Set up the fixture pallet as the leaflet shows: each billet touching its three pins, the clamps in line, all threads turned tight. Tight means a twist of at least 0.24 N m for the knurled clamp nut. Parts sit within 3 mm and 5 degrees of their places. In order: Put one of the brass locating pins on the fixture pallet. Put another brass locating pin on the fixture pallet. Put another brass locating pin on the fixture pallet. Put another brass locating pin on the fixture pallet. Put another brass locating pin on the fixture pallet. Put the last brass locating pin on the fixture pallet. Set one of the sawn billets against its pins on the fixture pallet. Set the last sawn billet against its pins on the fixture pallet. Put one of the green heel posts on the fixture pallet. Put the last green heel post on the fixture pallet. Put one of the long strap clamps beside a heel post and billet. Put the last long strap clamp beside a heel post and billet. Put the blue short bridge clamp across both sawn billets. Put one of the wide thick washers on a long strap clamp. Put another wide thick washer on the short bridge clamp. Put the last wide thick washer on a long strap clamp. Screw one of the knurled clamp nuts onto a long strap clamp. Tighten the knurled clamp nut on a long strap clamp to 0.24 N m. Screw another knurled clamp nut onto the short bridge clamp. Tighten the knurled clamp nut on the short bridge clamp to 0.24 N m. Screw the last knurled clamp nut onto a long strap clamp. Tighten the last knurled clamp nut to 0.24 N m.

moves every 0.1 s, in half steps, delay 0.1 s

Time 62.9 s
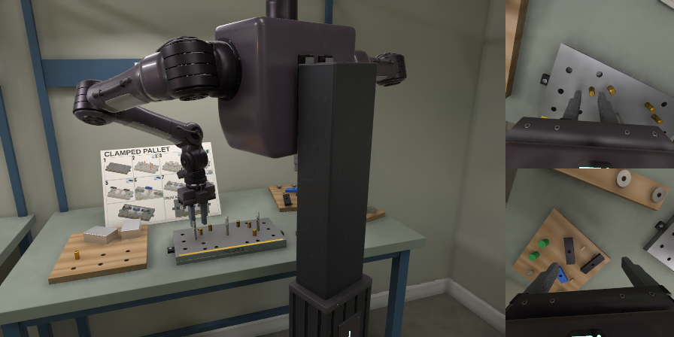C516 R552591562500600500442500419110e617501536 L454617498500600500581500559029e407515450

L413482468
L399494461
L395496462e474472428
L397496461
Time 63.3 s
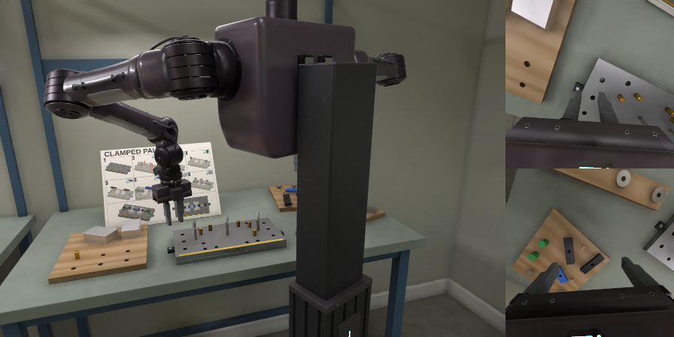C516 R551590562500600500442500419110e617501536 L433615490500600500581500559029e400510434

L400494463
L399494461
L397494461
L397496461
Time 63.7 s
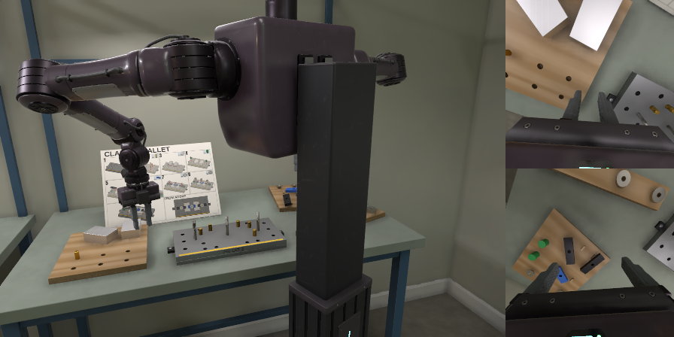C516 R551591562500600500442500419110e617501536 L411613482500600500581500559029e398506420

L397496461
L397494461
L400494463e500488482
L402496464
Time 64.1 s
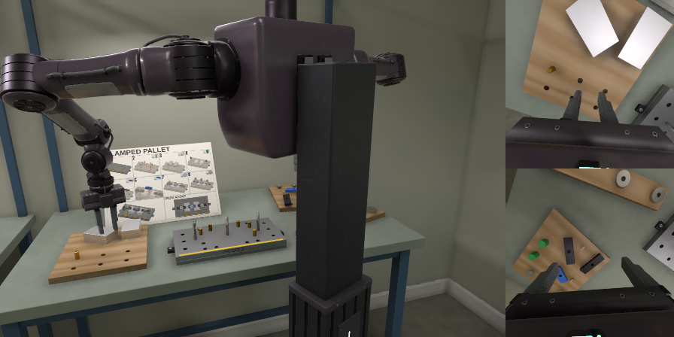C516 R551590562500600500442500419110e617501536 L388613474501600500581500559029e398504412

L407500467
L428512471
L459526482
L484528491
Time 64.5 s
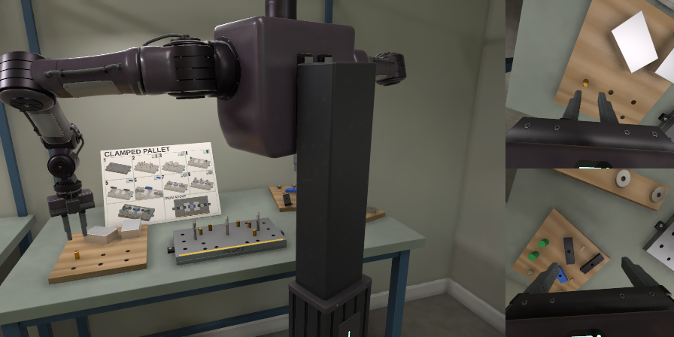C516 R551590562500600500442500419110e617501536 L372616469501600500581499559029e398505412

hold
hold
L502498500
hold
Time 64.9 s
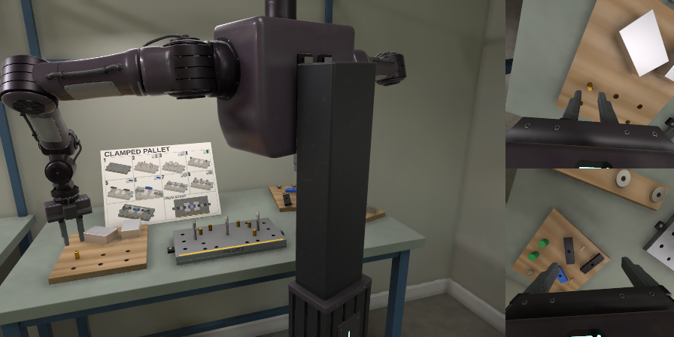C516 R551590562500600500442500419110e617501536 L371617468500600500581500559029e398506412

L500508500
L500522500
L502534500
L502536498
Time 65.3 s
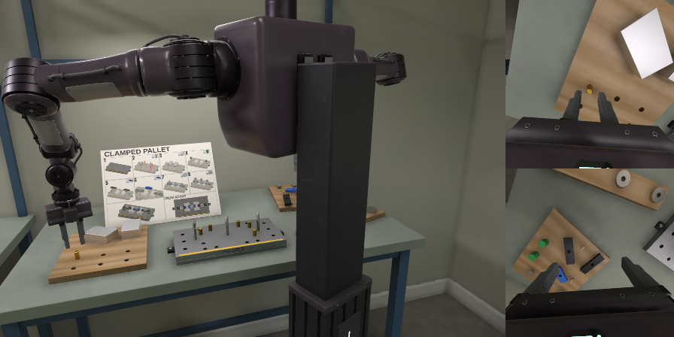C516 R551590562500600500442500419110e617501536 L371622469500600500581500559029e398508415

L502532498
L502528498
L502520498
L502508500
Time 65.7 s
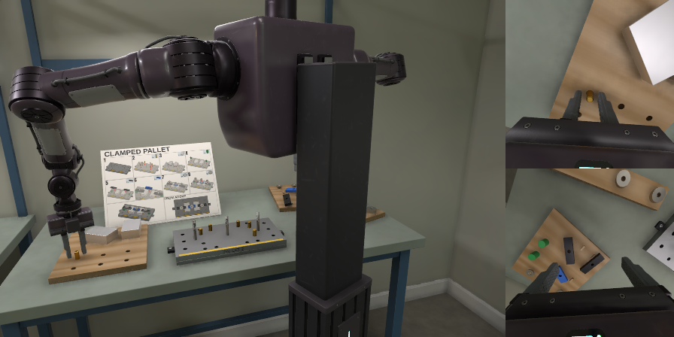C516 R551590562500600500442500419110e617501536 L371628469500600500581500559029e398511417

hold
hold
L502498498500500500471
hold
hold
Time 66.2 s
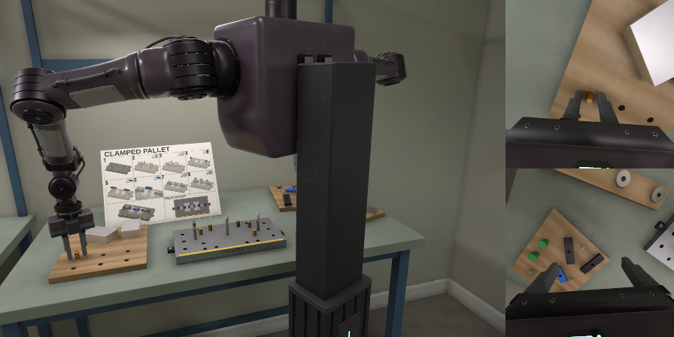C516 R551590562500600500442500419110e617501536 L371629469500600500581500559025e398511417

hold
hold
hold
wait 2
L502478498
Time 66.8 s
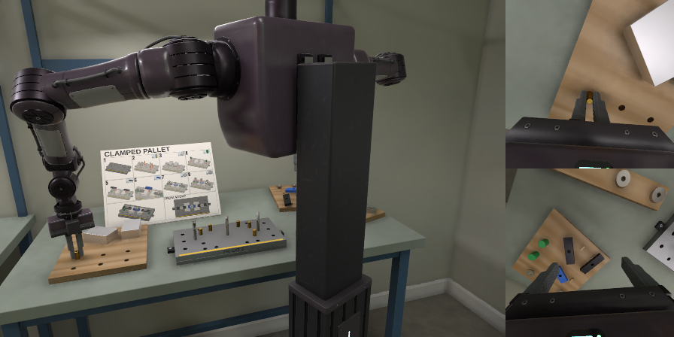C516 R551590562500600500442500419110e617501536 L371629469500600500581500559011e398511417

L504456499
L521446502
L544448505
L572462511e499478486
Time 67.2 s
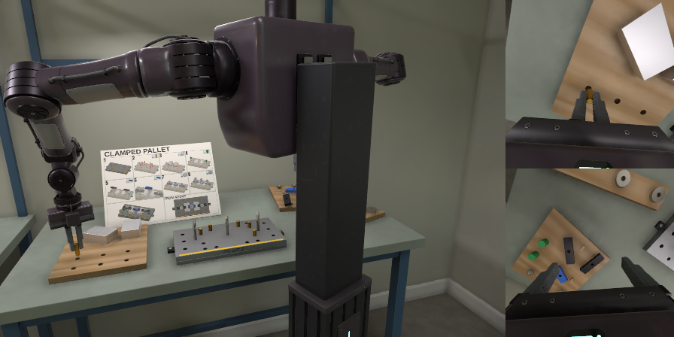C516 R551590562500600500442500419110e617501536 L374620469500600500581500559011e398506412

L593476514
L603484514
L603484514500500500500
L604484516
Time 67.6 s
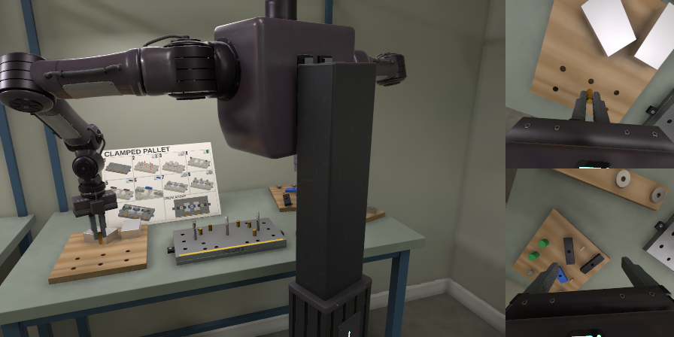C516 R551590562500600500442500419110e617502536 L395615472500600500581500559011e398505410

L602484514
L602486514
L602484514e499500543
L604484516
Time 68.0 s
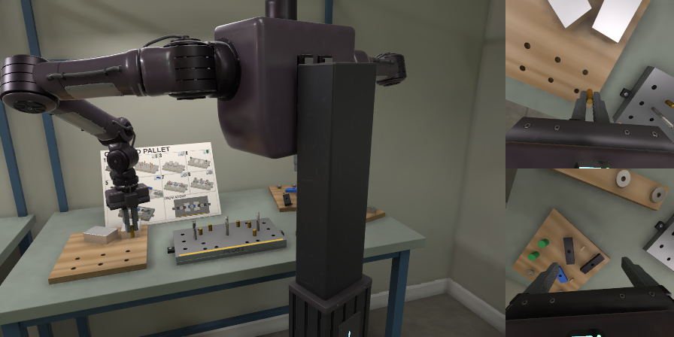C516 R551590562500600500442500419110e617501536 L417611476500600500581500559011e397505416

L602484514
L602484514
L602486514
L602492514
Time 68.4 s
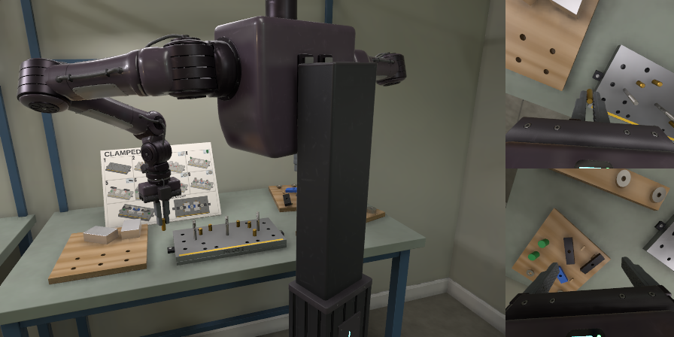C516 R551591562500600500442500419110e617501536 L439608480500600500581500559011e399508430

L599504513e523518587
L582532510
L561556507
L533560503
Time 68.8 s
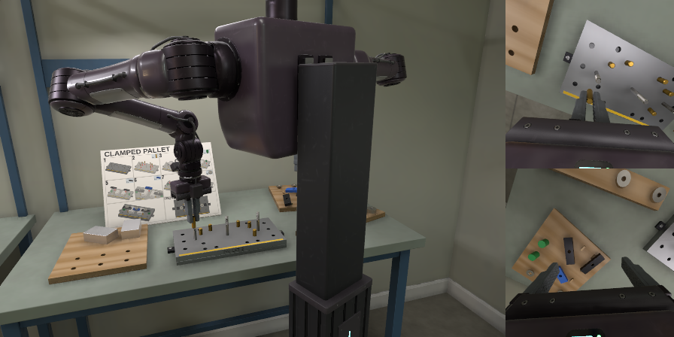C516 R552591562500600500442500419110e617502536 L459612483500600500581500559011e405515446

L512552499
L502536498
L499526496
L500524498
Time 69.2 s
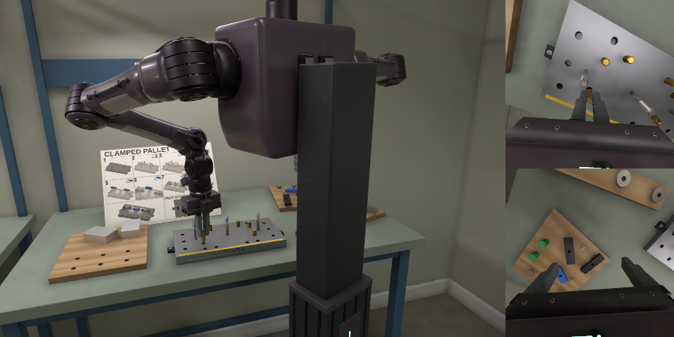C516 R551590562500600500442500419110e617502536 L462623484500600500581500559011e407520448

L500524498
L500516498
hold
hold
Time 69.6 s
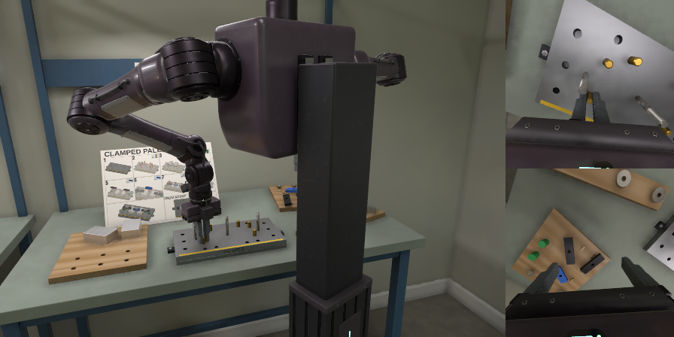C516 R552591562500600500442500419110e617502536 L462627484500600500581500559011e407522448

L500500498500500500518
hold
hold
hold
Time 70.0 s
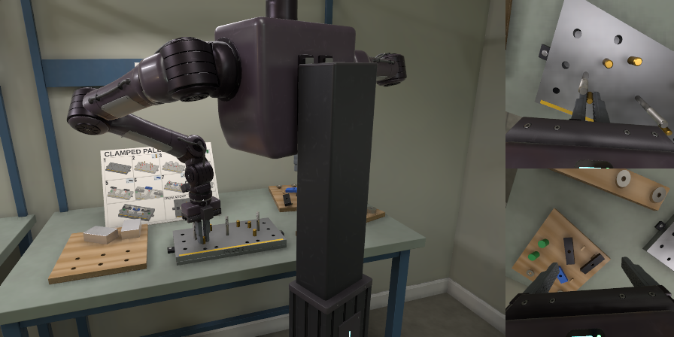C516 R551591562500600500442500419110e617502536 L462627484500600500581500559011e408522448

hold
hold
L499486496
L499466496
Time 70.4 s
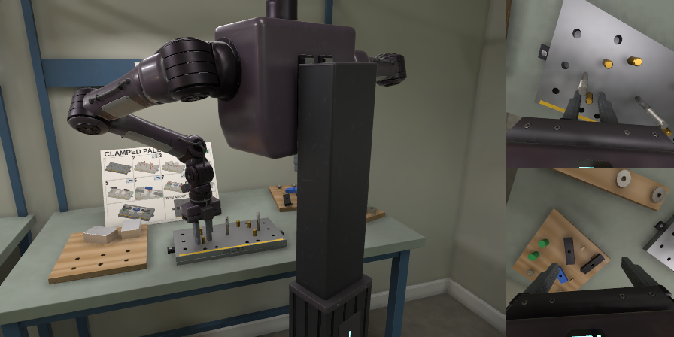C516 R551591562500600500442500419110e617502536 L462627484500600500581500559029e407522448

L496444499502490500500
L490430500500478500500
L479430505500468500500e485460487
L463442510500464500500
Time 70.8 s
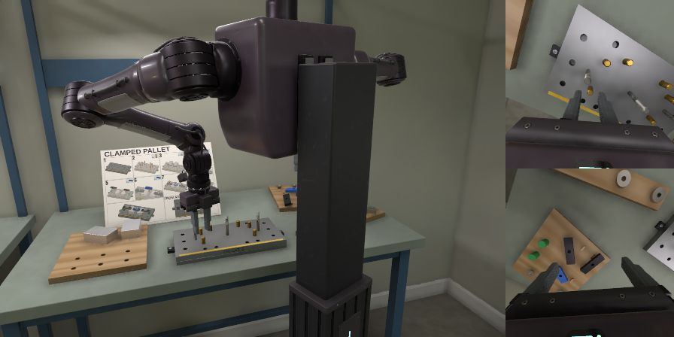C516 R552591562500600500442500419110e617502536 L461614484500600500574500567029e404514445

L446458516500464500540
L433476521500466500540
L420492526500466500540
L408502531500464500540
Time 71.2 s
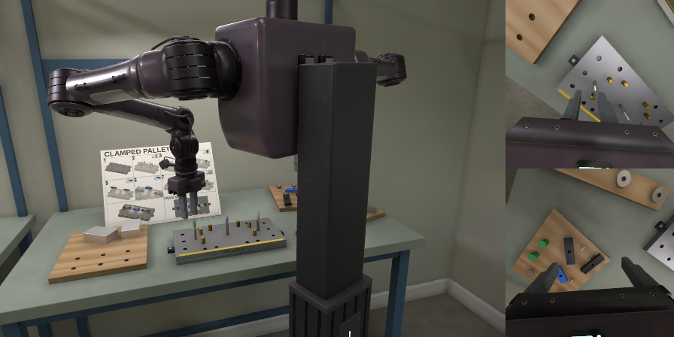C516 R551591562500600500442500419110e617502536 L448606489500600500553500585040e401510438

L405508531500464500540
L403510534500464500540
L403510532500464500534
L403510532500464500500e502496508
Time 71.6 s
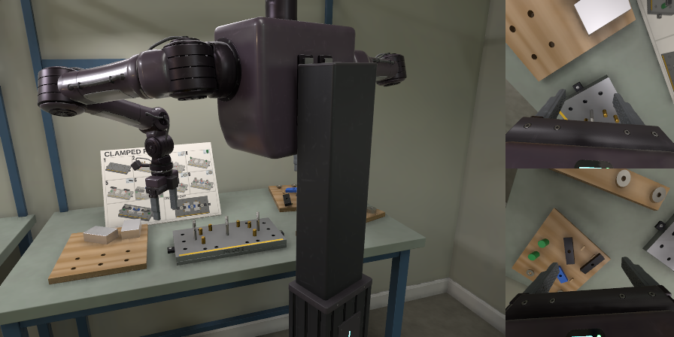C516 R551590562500600500442500419110e617502536 L427608497500600500527500596097e400510434

L405508533500464502500
L403508534500464502500
L406512529500464500500
L414516529502466500500
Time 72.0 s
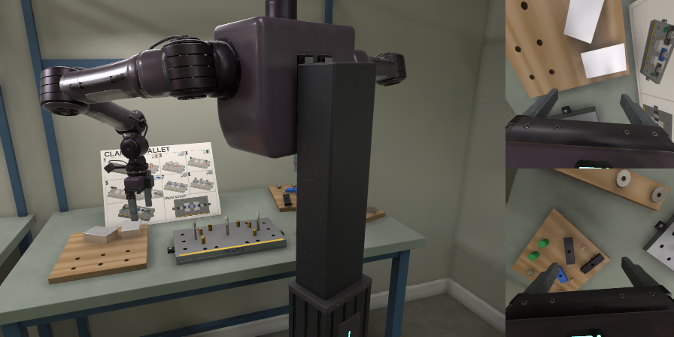C516 R551591562500600500442500419110e617501536 L405611504500600499499501600110e401510438

L435522521502470502500
L465532510500478502500
L486528503500486502500
hold
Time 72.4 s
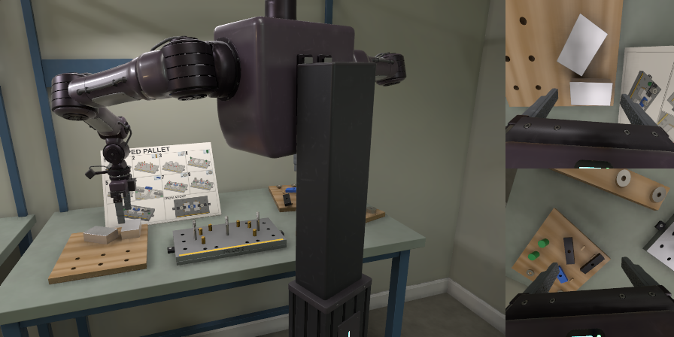C516 R551591562500600500442500419110e617501536 L393617509500600499480501598110e403514443

hold
hold
hold
L498516498500498500500
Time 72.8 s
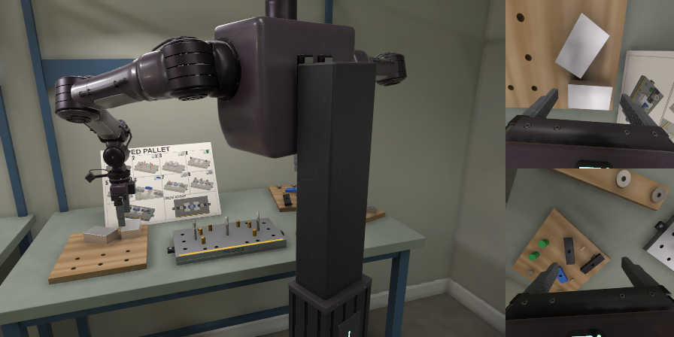C516 R552590562500600500442500419110e617501536 L393617509500600500478500598110e403514443

L496532499500496500500
L499538496
L499534496
L502530498
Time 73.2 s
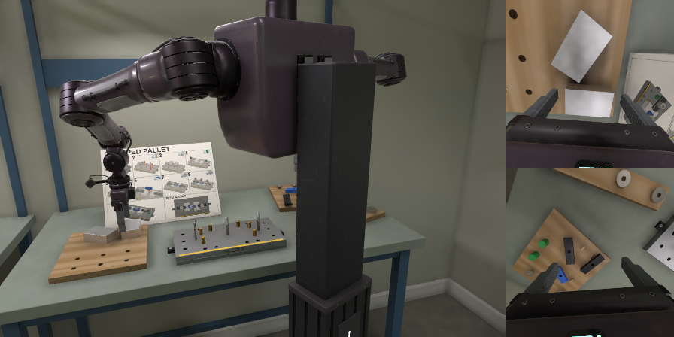C516 R551591562500600500442500419110e617501536 L392624509500600499476500597110e405519445

L502526498
L502514498
L499504496
hold
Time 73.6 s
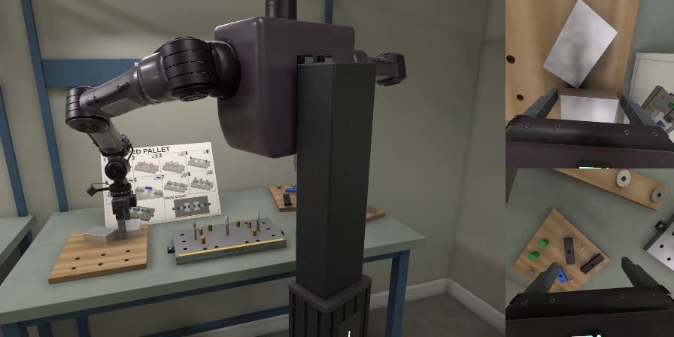C516 R551591562500600500442500419110e617501536 L393629509500600500476500597110e407521447

L501498496502498500460
L502498498502498500460
L500498498500500500460
hold
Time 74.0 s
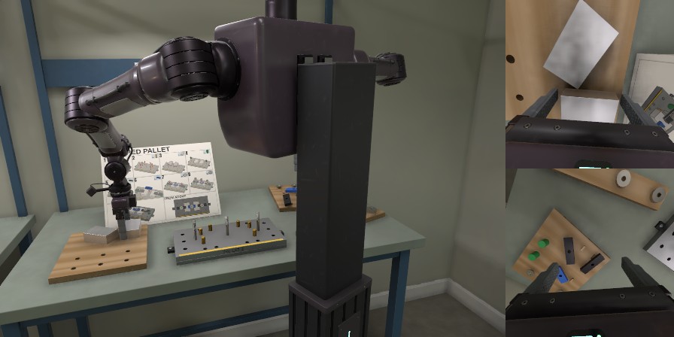C516 R551590562500600500442500419110e617501536 L392629509500600500476500597109e406521446

L502498498500500500460
L501498496500500500460
L501498496500500500490
L501498496500500500490
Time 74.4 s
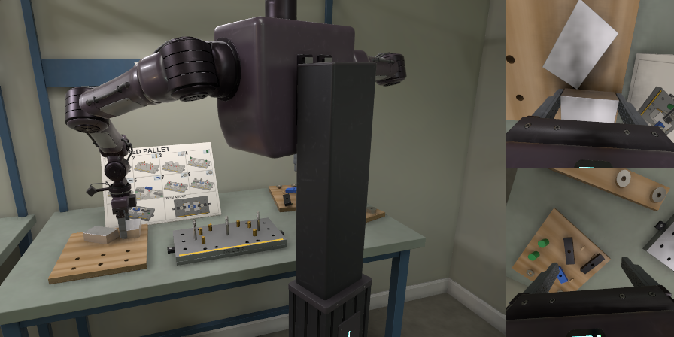C516 R551591562500600500442500419110e617501536 L392629509500600500476500597090e406521446

L502498498500500500490
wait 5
L501474496
L505446497
L524420497e482458482
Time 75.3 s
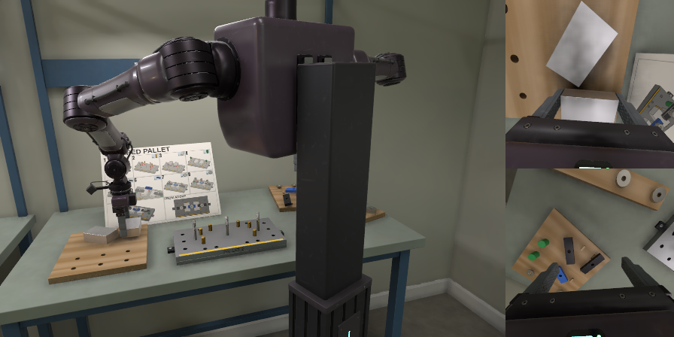C516 R551591562500600500442500419110e617501536 L393623509500600500476500597090e405518444

L549412489e481454478
L575430485500498500500
L593456485
L603476485
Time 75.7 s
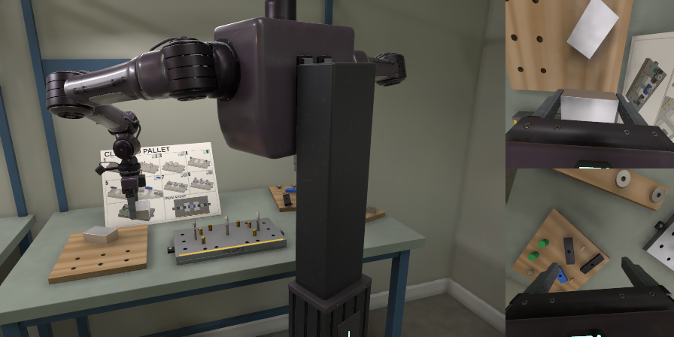C516 R552590562500600500442500419110e617502536 L408609507499600500475500597090e401511439

L606488487
L608494486
L608492486e510506525
L607492484500498498500e512492536
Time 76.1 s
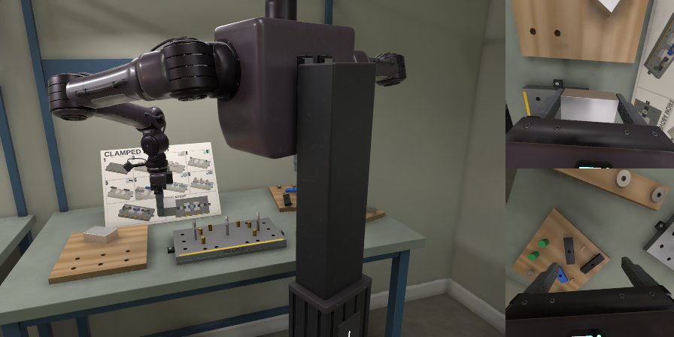C516 R551590562500600500442500419110e617501536 L431608504499600500475500597090e403513442

L607490484e517480549
L605490485e522484554
L605492485e528484559
L605492485e535486564
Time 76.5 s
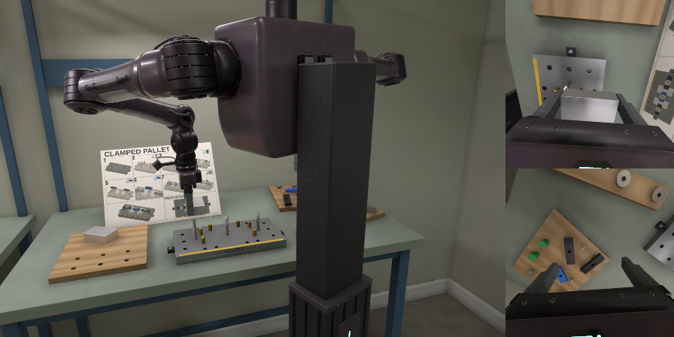C516 R552591562500600500442500419110e617501536 L455606501499600500474500597090e407509453

L605492485502498500500e541498563
L605494485e550492569
L603500483500500498500e556496567
L581524486e550518550
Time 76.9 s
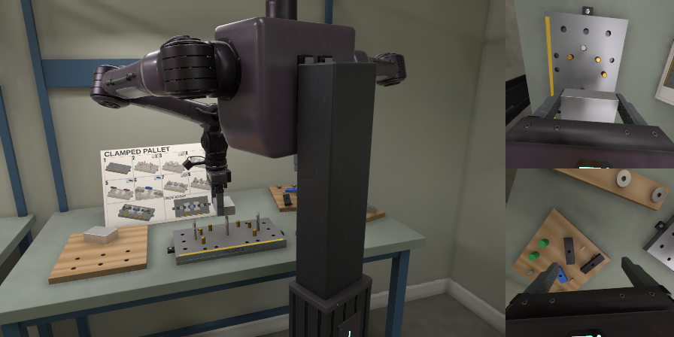C516 R552591562500600500442500419110e617501536 L478606499499600500473500596090e418508468

L557548489500498498500
L527556494
L507546496
L499526496
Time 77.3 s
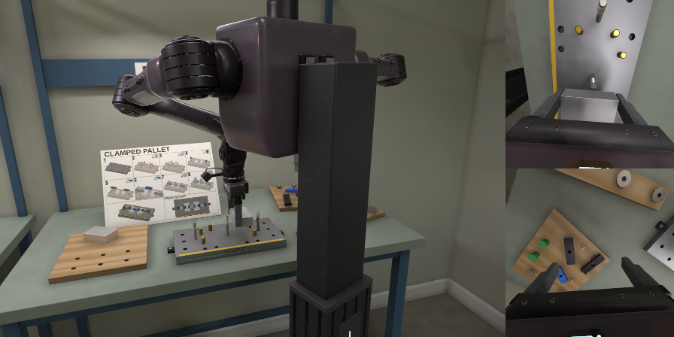C516 R551591562500600500442500419110e617502536 L486617498500600500472500596090e425516472

hold
hold
hold
L500496498
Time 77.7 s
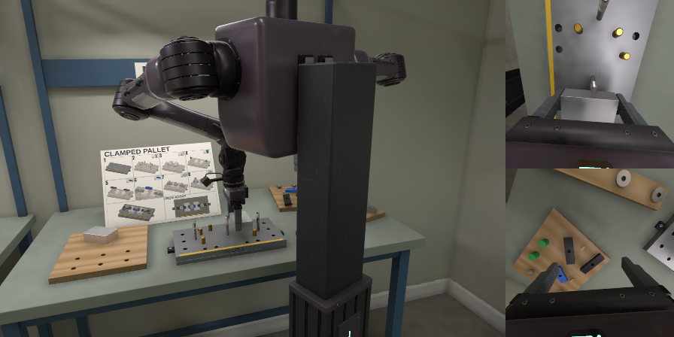C516 R551591562500600500442500419110e617501536 L486619498500600500472500596090e425517472

hold
hold
L498496498
hold
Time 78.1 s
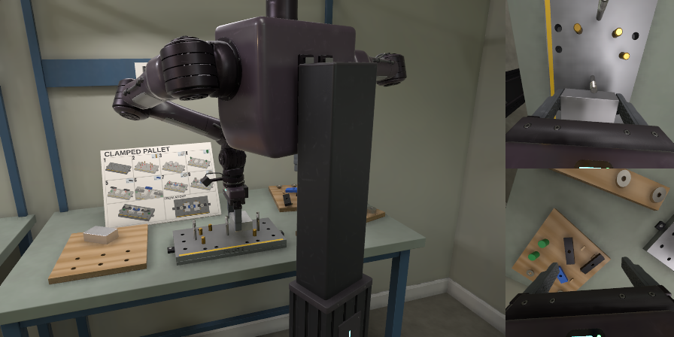C516 R551591562500600500442500419110e617501536 L486619498500600500472500596090e425517472

hold
hold
L501512496
L501526496
L501530496
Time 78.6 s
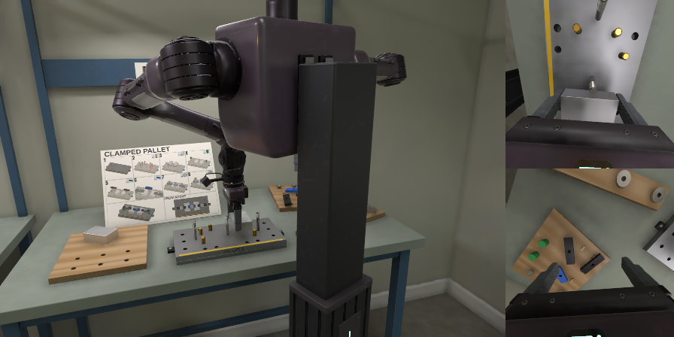C516 R552591562500600500442500419110e617501536 L486621498500600500472500596090e425519472

L502526498
L502516502
L505504505
L505498505
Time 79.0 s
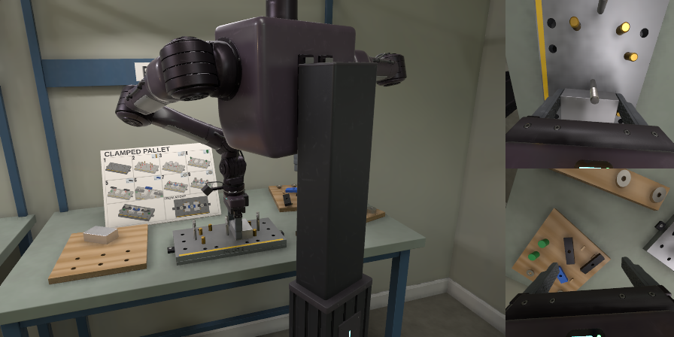C516 R551591562500600500442500419110e617501536 L486626498500600500472500596090e427521472

L503498505
hold
hold
L502498502
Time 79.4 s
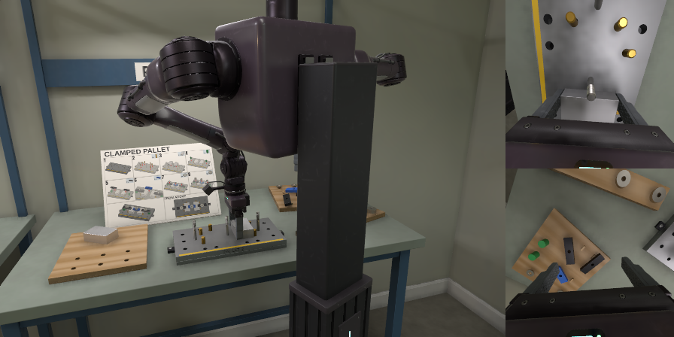C516 R551590562500600500442500419110e617501536 L487626499500600500472500596090e427521473

hold
L502502502500500500512
hold
hold
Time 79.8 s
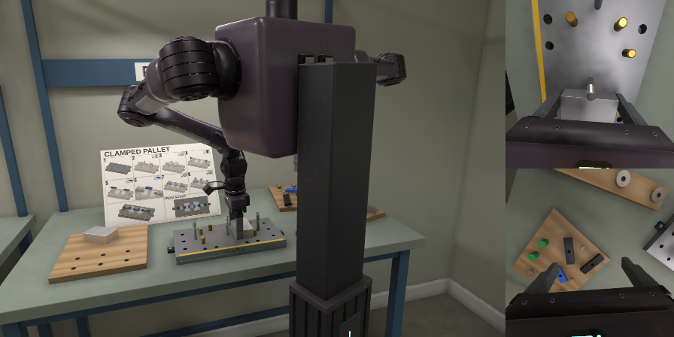C516 R551590562500600500442500419110e617501536 L487626499500600500473500596090e427521473

hold
L500500498
hold
L497494495
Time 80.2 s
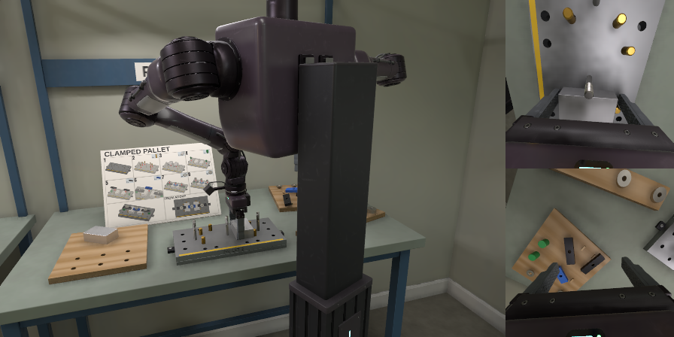C516 R552591563500600500442500419110e617502536 L487626500500600500472500596102e428522473

L499472494
L497448497502498500500
L483430498500488500500e476458493
L463422500500476500508e466450483
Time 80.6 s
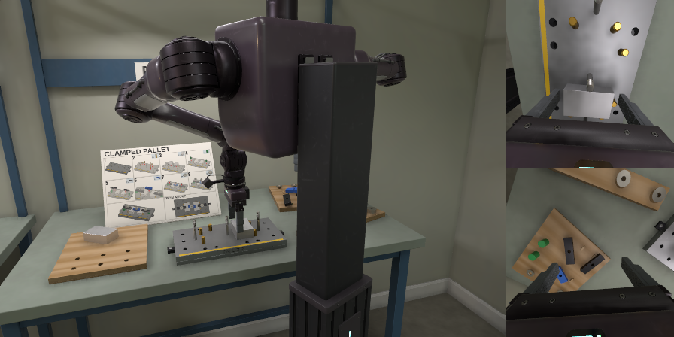C516 R552591562500600500442500419110e617501536 L485616500500600500469500595102e424516472

L433444501500472500500
L405472499500474500500
L393490499500474500500
L392496502500476500500
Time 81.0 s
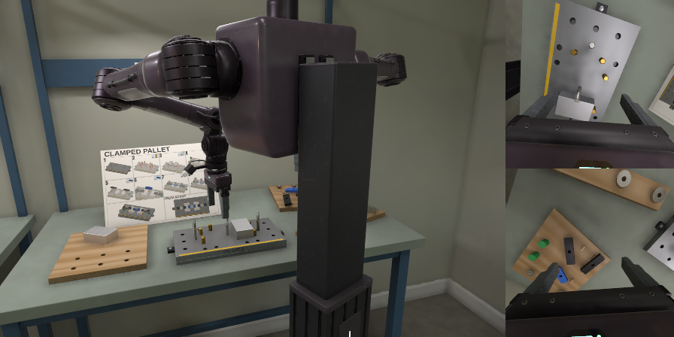C516 R551591562500600500442500419110e617501536 L467608500500600500450500587110e412509461

L392498502500476500500
L392498502500476500500
L394498501500476500500e472486447
L392498502500476500500e477482454
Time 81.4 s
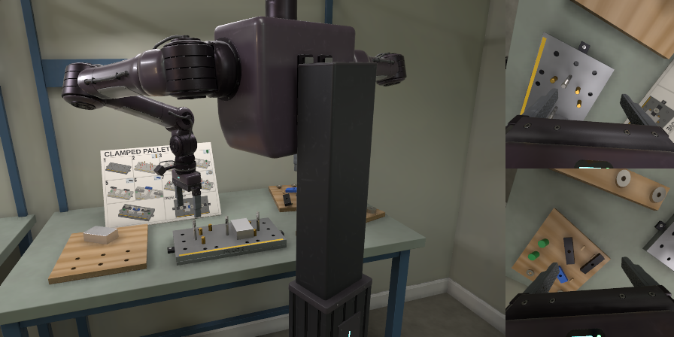C516 R552591562500600500442500419110e617501536 L443608501500600500435500576110e404506447

L390498502500476500500
L392498502500476500500
L392496502500476502500
L392496502500474502500
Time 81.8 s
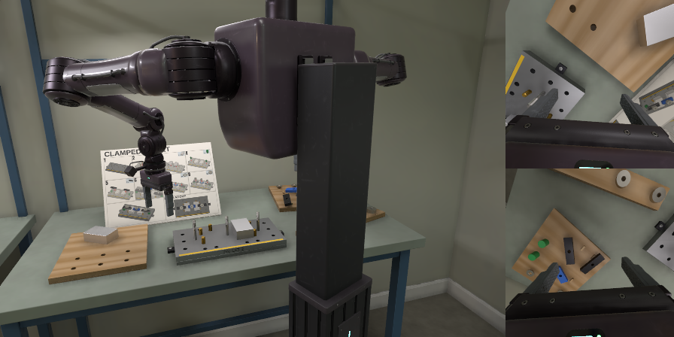C516 R551590562500600500442500419110e617502536 L419608502500600500422500563110e401505439

L394498501500474500500
L392498502500476500500
L392498504500476502500e503500512
L394500503500476502500e506500519
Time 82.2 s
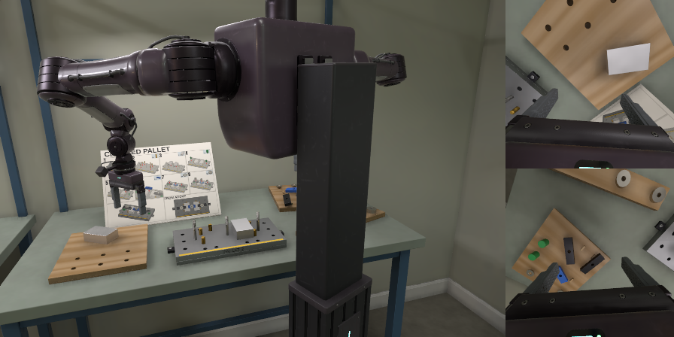C516 R551590562500600500442500419110e617502536 L395608503500600500411500546110e400505437

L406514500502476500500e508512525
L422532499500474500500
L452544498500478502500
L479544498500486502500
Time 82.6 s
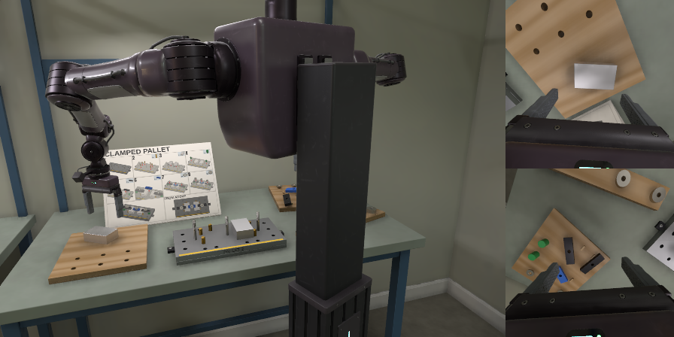C516 R551590562500600500442500419110e617502536 L378614504501600500405501530110e402509443

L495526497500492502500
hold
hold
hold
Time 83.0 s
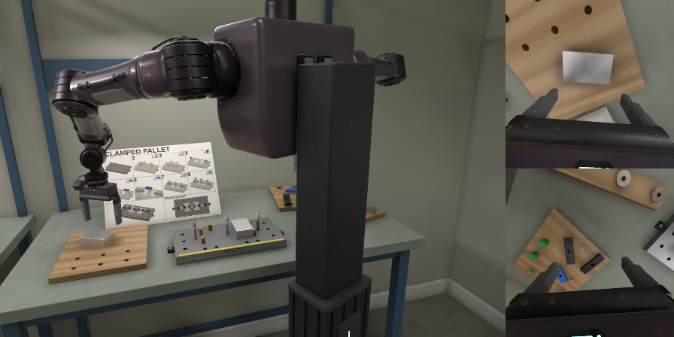C516 R551590562500600500442500419110e617501536 L377617504500600500404500526110e403511444

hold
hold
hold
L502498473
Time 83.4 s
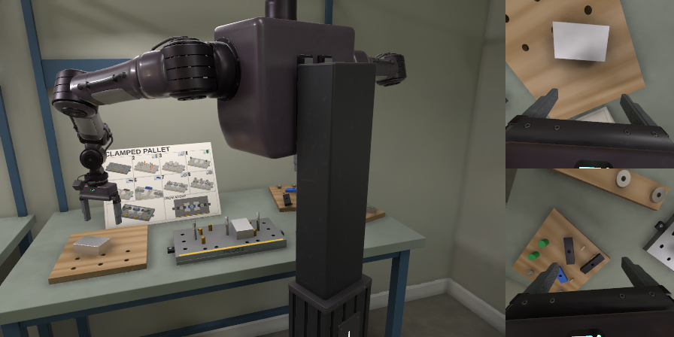C516 R551591562500600500442500419110e617502536 L377617504500600500404500526110e403511444

L505500448500498500500
L504506434
L503516438502498500500
L502530461
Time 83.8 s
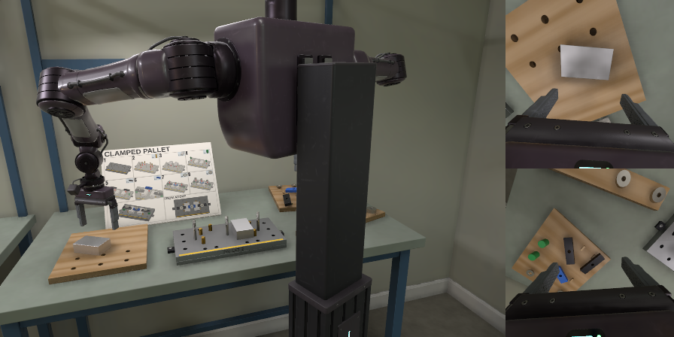C516 R551590562500600500442500419110e617501536 L378619492500600500403499525110e399510431

L500542484500498498500
L503542497
L502536500
L502518498
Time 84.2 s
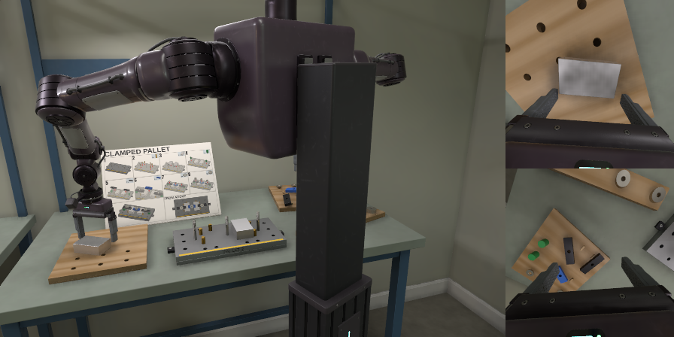C516 R551591562500600500442500419110e617502536 L378628490501600500403501524110e401515433

L503504495
hold
L500498498500500502460
L500498500500500502460
